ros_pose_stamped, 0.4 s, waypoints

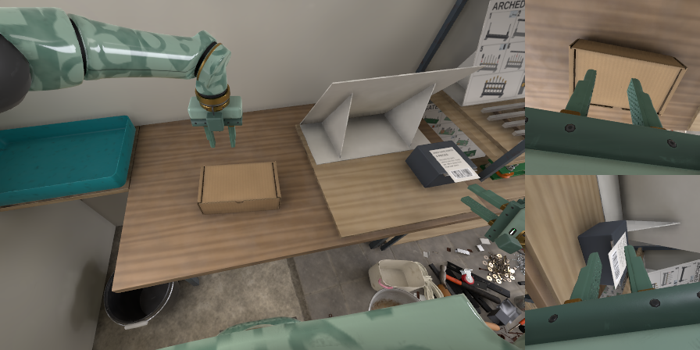R 341 -555 115, 95 9 -31, 30 8 95, 30. L 559 29 167, 0 1 -100, -12 -99 0, 40. Base. Head -9 54. Camera 144 -11 586, 58 -9 -81, -15 -99 0
right_pose: {position: {x: 0.3414, y: -0.5549, z: 0.1146}, orientation: {x: 0.528, y: 0.612, z: 0.426, w: 0.406}}
right_gripper: {position: 0.0299}
left_pose: {position: {x: 0.5586, y: 0.0287, z: 0.1674}, orientation: {x: -0.998, y: 0.060, z: 0.001, w: 0.003}}
left_gripper: {position: 0.0403}
base: {forward: 0.0000, left: 0.0000, turn_left: 0.000}
head: {pan: -0.151, tilt: 0.950}

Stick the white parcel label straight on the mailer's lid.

right_pose: {position: {x: 0.3382, y: -0.5896, z: 0.1074}, orientation: {x: 0.522, y: 0.571, z: 0.459, w: 0.436}}
left_pose: {position: {x: 0.5593, y: 0.0286, z: 0.1671}, orientation: {x: -0.998, y: 0.060, z: 0.002, w: 0.002}}
base: {forward: 0.0002, left: 0.0000, turn_left: 0.000}
